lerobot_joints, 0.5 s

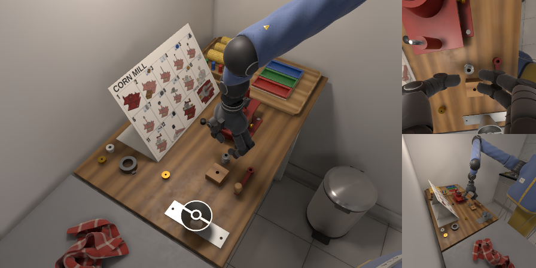R joints 117 31 -123 121 -63 11 -13, 648 -130 89, 0 0 -100, -99 -14 0, 32, tips 0 -28 158, 15 27 160, -15 27 160. Torso joints 614. Base. Camera 221 301 873, 51 -39 -77, -60 -80 0
{"j1.pos": 117.4, "j2.pos": 31.0, "j3.pos": -122.9, "j4.pos": 120.6, "j5.pos": -63.4, "j6.pos": 11.0, "j7.pos": -12.7, "grip.pos": 21, "thumb_x.pos": 0.0, "thumb_y.pos": -28.1, "thumb_z.pos": 158.5, "index_x.pos": 15.2, "index_y.pos": 26.5, "index_z.pos": 160.3, "middle_x.pos": -15.2, "middle_y.pos": 27.2, "middle_z.pos": 160.1, "t1.pos": 613.7, "forward.pos": 0.0, "left.pos": 0.0, "turn_left.pos": 0.0}

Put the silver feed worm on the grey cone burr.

{"j1.pos": 113.2, "j2.pos": 30.2, "j3.pos": -124.7, "j4.pos": 119.5, "j5.pos": -61.1, "j6.pos": 6.9, "j7.pos": -13.7, "grip.pos": 21, "thumb_x.pos": 0.0, "thumb_y.pos": -28.4, "thumb_z.pos": 158.6, "index_x.pos": 15.2, "index_y.pos": 26.8, "index_z.pos": 160.4, "middle_x.pos": -15.2, "middle_y.pos": 27.2, "middle_z.pos": 160.2, "t1.pos": 613.7, "forward.pos": 0.0, "left.pos": 0.0, "turn_left.pos": 0.0}
